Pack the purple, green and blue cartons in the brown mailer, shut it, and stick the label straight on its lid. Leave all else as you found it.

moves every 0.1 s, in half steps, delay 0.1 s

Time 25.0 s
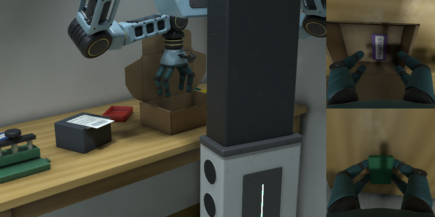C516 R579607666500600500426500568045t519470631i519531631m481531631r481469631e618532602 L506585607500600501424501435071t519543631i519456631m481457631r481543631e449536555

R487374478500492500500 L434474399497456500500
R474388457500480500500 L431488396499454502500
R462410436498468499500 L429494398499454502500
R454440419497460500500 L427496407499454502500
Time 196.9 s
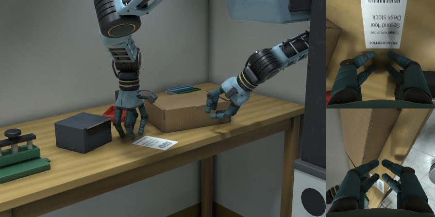C516 R536598583442571541558571460004t519489631i519510631m481510631r481489631e633530587 L473612577500600500449500414026t519521631i519479631m481479631r481521631e474518511

L503502498504500505500
L503504498
L503504498
hold
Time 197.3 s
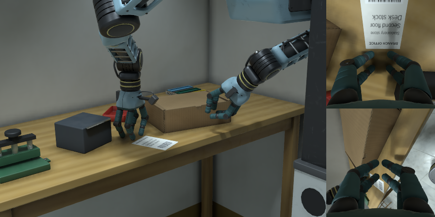C516 R536598583442571541558571460004t519489631i519510631m481510631r481489631e633530587 L473612577498600501449500414026t519521631i519479631m481479631r481521631e473518510

hold
L500502497
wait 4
L502500496t499500500
L504500495
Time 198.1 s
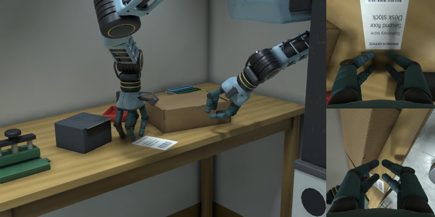C516 R536598583442571541558571460004t519489631i519510631m481510631r481489631e633530587 L473612577498600501449500414026t519521631i519479631m481479631r481521631e474519510

L505500494
L508500494
L508500494
L508500494t500500501
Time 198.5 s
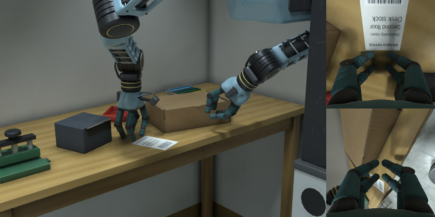C516 R535598583442571541558571460004t519489631i519510631m481510631r481489631e633530587 L474612577498600501449500414026t518521631i519479631m481479631r481521631e473519510

L508500494
L510500493t501500501
L510500493500500500500
Lt501501500
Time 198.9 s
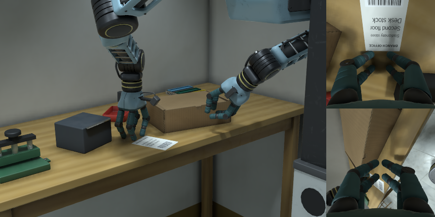C516 R535598583442571541558571460004t519489631i519510631m481510631r481489631e633530587 L474612577498600501449500414026t518520631i519479631m481479631r481521631e473518509

hold
hold
Li500500499
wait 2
L512500493t501502500
L514502492
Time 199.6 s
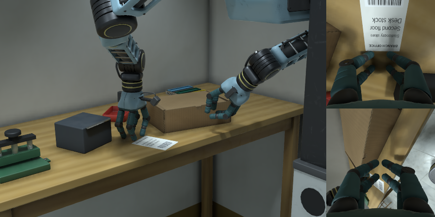C516 R535598583442571541558571460004t519489631i519510631m481510631r481489631e633530587 L474612576497600501449500414026t518520631i519478631m481479631r481521631e472518509

L517502490
L519502488
Li500500501
hold
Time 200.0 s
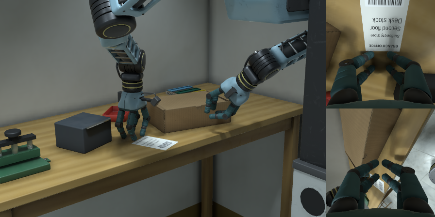C516 R535598583442571541558571460004t519489631i519510631m481510631r481489631e633530587 L474612576497600502450500414026t518521631i519479630m481479631r481521631e472518509

L519502488
hold
L519502488t502502501
hold
hold
hold
Li500501500
L519502488
Lt502503501
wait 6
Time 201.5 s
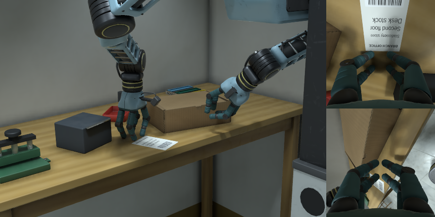C516 R535598583442571541558571460004t519489631i519510631m481510631r481489631e633530587 L474612576497600502450500414026t518521631i519479631m481479631r481521631e472518508

L519500488
Lt503504501
hold
Lt503504500
Li500501499
hold
hold
hold
hold
hold
Li500501500
hold
hold
Lt503504501
hold
hold
hold
hold
hold
hold
hold
hold
hold
hold
Lt503504501
hold
hold
L519498488
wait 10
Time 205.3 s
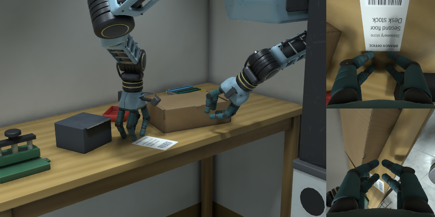C516 R535598583442571541558571460004t519489631i519510631m481510631r481489631e633530587 L474612577497600502449500414026t519521631i519479631m481479631r481521631e472518508

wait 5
Li500500501
Li500500501
Li500499500
L518498487
hold
hold
Lt503503500
L519496488
hold
hold
hold
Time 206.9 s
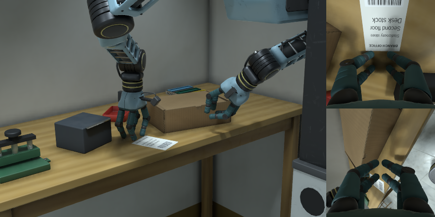C516 R535598583442571541558571460004t519489631i519510631m481510631r481489631e633530587 L474612576497600503449501414026t519521631i519479631m481479631r481521631e471518508

hold
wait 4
L519496488
Li500500499
Lt504504501
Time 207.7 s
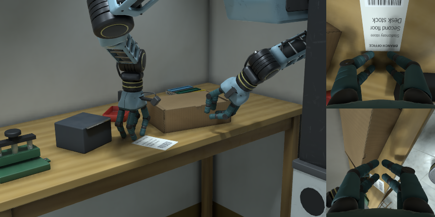C516 R535598583442571541558571460004t519489631i519510631m481510631r481489631e633530587 L474612576497600503449501414026t519521631i519479631m481479631r481521631e471518508

hold
hold
Li500500501
Lt504503500
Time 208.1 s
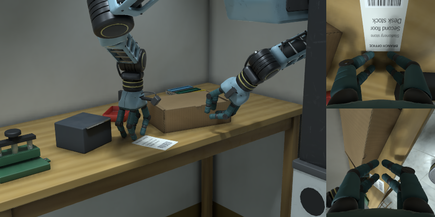C516 R535598583442571541558571460004t519489631i519510631m481510631r481489631e633530587 L474612577497600503448501415027t518521632i519479631m481479631r481521631e471518508

hold
hold
Lt504503500
hold
L518496487
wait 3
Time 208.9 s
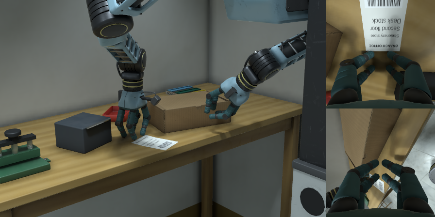C516 R535598583442571541558571460004t519489631i519510631m481510631r481489631e633530587 L474611576497600503448501415026t518521631i519479631m481479631r481521631e471518508

hold
Lt499499500
Lt497498500
Lt497498500
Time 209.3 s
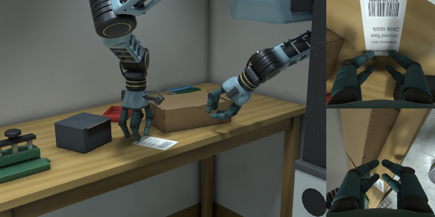C516 R536598582442570541558571460004t519489631i519510631m481510631r481489631e633530587 L477611575498600502449500414028t521523631i519479631m481479631r481521631e471518508

hold
Lt499499500
hold
hold
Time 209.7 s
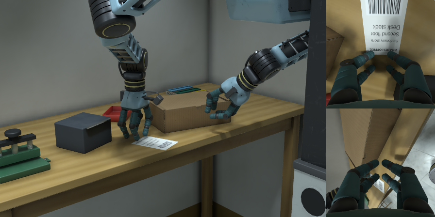C516 R535598583442571541558571460004t519489631i519510631m481510631r481489631e633530587 L476611575498600501449500414027t518522631i519479631m481479631r481521631e471518508

hold
R485504494498496494500t500493500i500508500m500508500r500492500 L494500502
R466508488496492488500 L489498506
R439514478492486479500t500494500r500494500 L486498508
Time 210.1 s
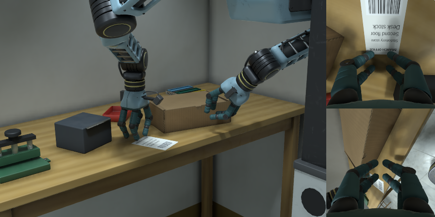C516 R534599582443572540560570460011t519486631i519513631m481514631r481486631e632530587 L476611575498600501449500414026t518521631i519479631m481479631r481521631e472518508

R418518471488480471500 L486500508
R402520463488476467500 L488502504
R398522461488476464500 L491504502
R406526468490480470500 L496504501
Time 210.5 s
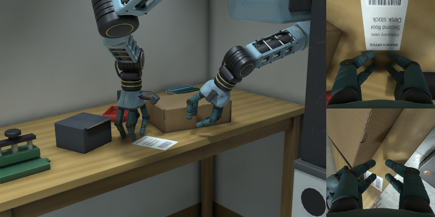C516 R520603578452583529575556464020t519482631i519518631m481518631r481482631e617533588 L474612577498600501449500414026t518521631i519479631m481479631r481521631e473518510

R420530480492484476500
R447530490 L502502499
R470526497
R490518500 L505500496
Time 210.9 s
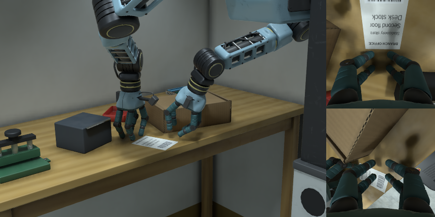C516 R507608574461590521584544469020t519482631i519518631m481518631r481482631e598533586 L473612577498600501449500414026t518521631i519479631m481479631r481521631e473519510

hold
R501502502500500500500 L506500495
R502498499 Lt501500500
R502498499 L505500496
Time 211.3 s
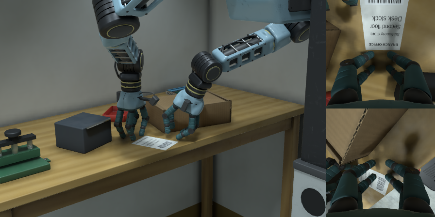C516 R506610574461590521585544469020t519482631i519518631m481518631r481482631e596534584 L474612577498600501449500414026t518521631i519479631m481479631r481521631e473519510

hold
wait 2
R500502500
R500504500
R500504500
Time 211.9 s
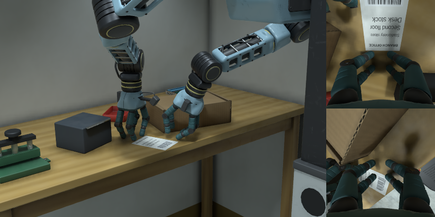C516 R506610574461590521585544469020t519482631i519518631m481518631r481482631e596534585 L474612577498600501449500414026t519521631i519479631m481479631r481521631e473519510

R500504500
Lt499500499i500500499
hold
hold
Rm500501501
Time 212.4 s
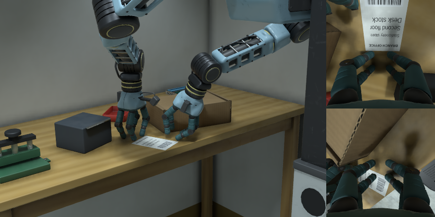C516 R506611574461590521585543469020t519482631i519518631m481517631r481482631e596534584 L474612577498600501449500414026t518521631i519479631m481479631r481521631e473519510

Lt500500501i500500501
hold
Rm500502501
hold
Lt501500500
hold
R500500497m500503501
R499500496 Lt500501500
R498500494
R497500492
R497500492 Li500499500
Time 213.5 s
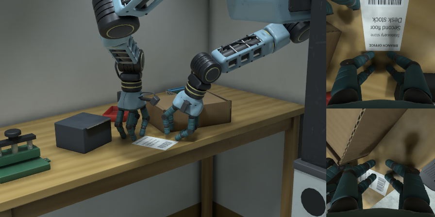C516 R506611574461590521585544469020t519482631i519518631m481517631r481482631e595534584 L474612577498600501449500414026t519521631i519479631m481479631r481521631e473519510

Rm500504501
R499500496
hold
Li500499500
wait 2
R500502493m500504501 Li500499500
hold
R498502491 Lt499500500
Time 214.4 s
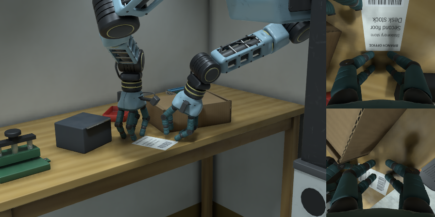C516 R506611573461590521585544469020t519482631i519518631m481517631r481482631e595534584 L474612577498600501449500414027t519522631i519479631m481479631r481521631e473519510

Rm500505502 L500500497
hold
Lt500499500
Li500501500
Rm500506502
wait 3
R497500490
R496502488 Lt501499500
Rm500507502
hold
hold
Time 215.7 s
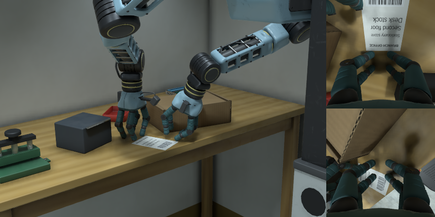C516 R506611573462590522585544469020t519482631i519518631m481517631r481482631e594534583 L474612577498600501449500414025t519521631i519480631m481479631r481521631e473519510

Li500499501
hold
hold
R496502488
R495502486
Rm500507502 Li500498500
Lt499500500
Rm500507502
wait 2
R495500486m500508501
hold
R495498486
Rm500507502
R496498485 Lt501500501
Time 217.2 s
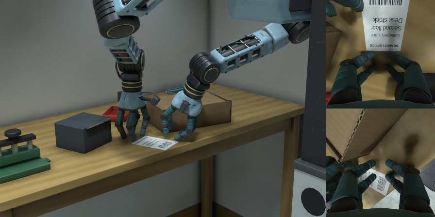C516 R505610574462590522585544470020t519482631i519518631m481519631r481482631e594534583 L474612577498600501449500414026t518521631i519479631m481479631r481521631e473519510

Rm500506502
hold
Lt500501500
Rm500505501 Li500501500
hold
Rm500504501
Lt500501500
hold
hold
Rm500504501
R496498485m500503501
hold
hold
hold
hold
Rm500502501
hold
hold
R496498485
Rm500502500
Rm500501500
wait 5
Rm500500499
hold
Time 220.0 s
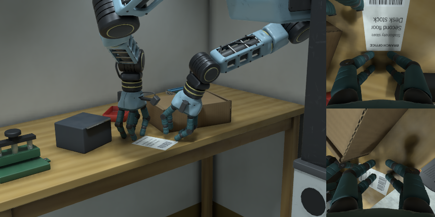C516 R505610574462590522585544470020t519482631i519518631m481519631r481482631e594534583 L474612577498600501449500414026t519521631i519479631m481479631r481521631e473519510

hold
R496496485 Lt500500499
R496494485
Rm500499500
Lt500500501
Lt500500501i500499500
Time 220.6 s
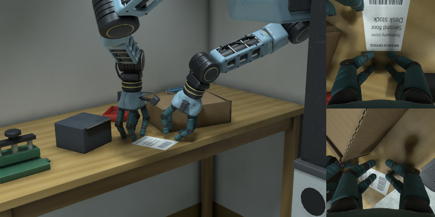C516 R505610574462590522585544470020t519482631i519518631m481519631r481482631e594534583 L474612577498600501449500414026t519521630i519479631m481479631r481521631e473519509

hold
hold
Rm500498500
hold
hold
hold
R495496486m500498499
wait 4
Rm500497499 Lt500501500i500501500
hold
hold
L499488496
R497498490 L498476494501504502500
R500500493m500496498 L500470490501512504500
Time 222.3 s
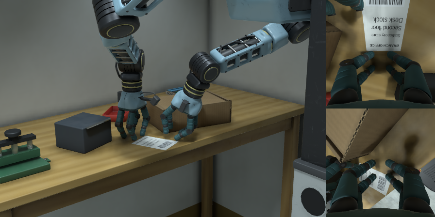C516 R505610574462590522585543470020t519482631i519518631m481519631r481482631e594534583 L474612577498600501449500414026t519521631i519479631m481479631r481521631e473519509

R502502496 L502476483499522508500e482480496
R503500500 L506480481498532511500i500499500
R507496502 L506482478496538515500
R512486499498500504500 L508482477496540515500
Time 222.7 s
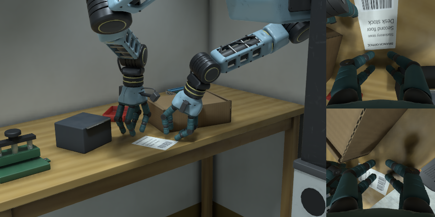C516 R506610573462590521585544470020t519482631i519518631m481517630r481482631e595534584 L474608575494600501440497420026t519521631i519479631m481479631r481521631e469515508

R521478492502502509500m500500501 L509484476496542515500
R527482472504504522500m500502501 L510484477498542517500
R530492453507506532500 L510484477498542517500
R527502440508506537500 L509482476498542517500
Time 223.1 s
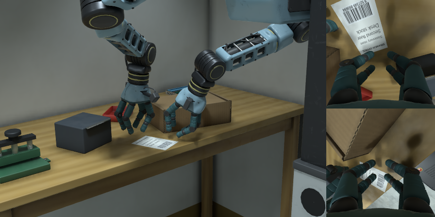C516 R508607572457588522582548469020t519482631i519518631m481516630r481482631e599534585 L475605571485599503422490438027t519521631i519479631m481479631r481521631e466512506

R523504438508504534500 L509482476496542515500
R512508446506504525500 L510484473496542515500
R500510457504502515500 L511488472496542515500e488482494
R495510474 L515492466498542517500e487482492
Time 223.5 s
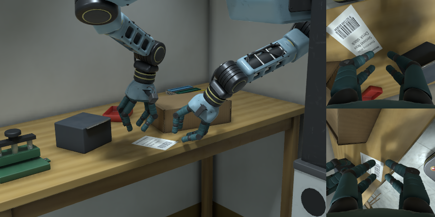C516 R511608563442576527570564469020t519482631i519518631m481517631r481482631e608540580 L477602567476597506411481459027t519521631i519479631m481479631r481521631e463510504

R496504488500500503500 L518496461498542517500
L522496459498542517500
L523496458496542515500
L523496458496542515500
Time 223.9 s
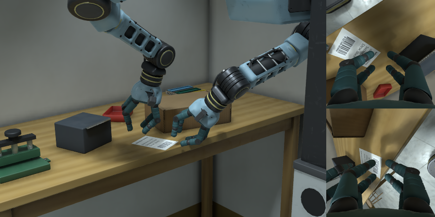C516 R511609560440575528568567469020t519482631i519518631m481517631r481482631e607541578 L479601562469594512406471483027t519521631i519479631m481479631r481521631e461507502

R502500499 L523498458496542515500
L523498458498542517500
L523498458498542517500
L523498458498542517500
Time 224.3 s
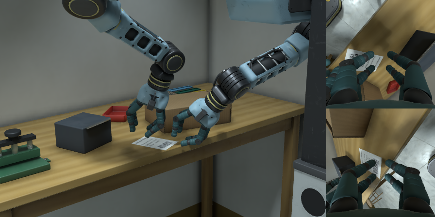C516 R511609560440575528568567469020t519482631i519518631m481517631r481482631e607541578 L483601554464591519408462508027t519521631i519479631m481479631r481521631e459506500

L522498456498542517500
L522498456498542517500e493508478
L523500458496542515500e494518469
L524506462496542515500e498528467
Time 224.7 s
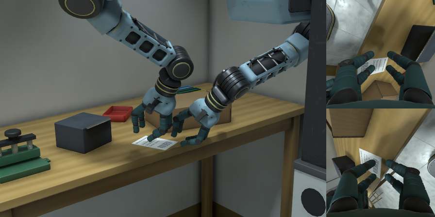C516 R511609560440575528568567469020t519482631i519518631m481517631r481482631e607541578 L486600547461588528417453531027t519522631i519479631m481479631r481521631e458506497

L527514470498540517500e502534473
L532532486498538517500e515548484
L536548505498534514500e527558492
L531550514497526510500e528550501
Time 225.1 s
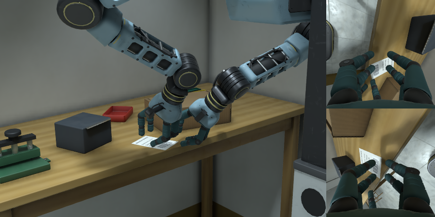C516 R511609559440575528568567469020t519482631i519518631m481517631r481482631e607541578 L490603542460585536432447551027t519522631i519479631m481479631r481521631e458511493

L520540517499516506500
L508526514
L502516513
L499508508
